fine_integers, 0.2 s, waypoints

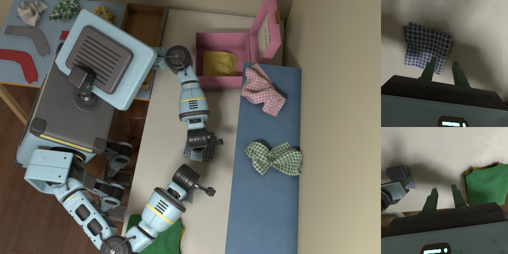R 500 -208 974, 0 11 -99, 0 -99 -11, 34. L 514 -3 841, 2 12 -99, -2 -99 -12, 40. Base. Camera 578 -639 2399, -7 43 -90, 99 13 -1
50034,-20777,97358,-30323,-1,-8,3380,51374,-287,84133,-30250,365,-251,4011,0,0,0

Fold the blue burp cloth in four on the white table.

50040,-20751,97350,-30323,-6,-4,3380,51077,9,82132,-30160,628,-266,4029,-9,4,0
